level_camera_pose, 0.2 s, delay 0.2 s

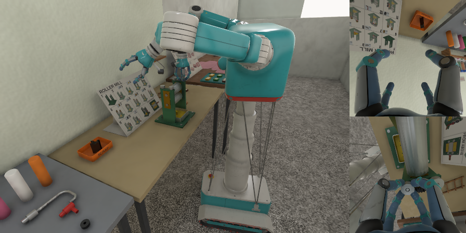R 28 372 1129, 0 100 1, -11 -1 99, 21, tips 0 -18 122, 17 0 122, 0 17 121, -17 0 122. L -212 237 846, -77 63 7, 37 54 -76, 96, tips 0 55 123, 55 0 123, 0 -55 123, -55 0 123. Base. Camera 619, -3 49 87, 100 6 0
R507593532500600501489499599021t500500500i500500500m500500500r500500500 L447559461423563507537554424096t500500500i500500500m500500500r500500500 B500500500

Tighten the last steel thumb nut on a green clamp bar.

R507593532499600501570500571007t500512494i484501492m500485492r518501490 L447559461423563507537554424097t500501500r499500500
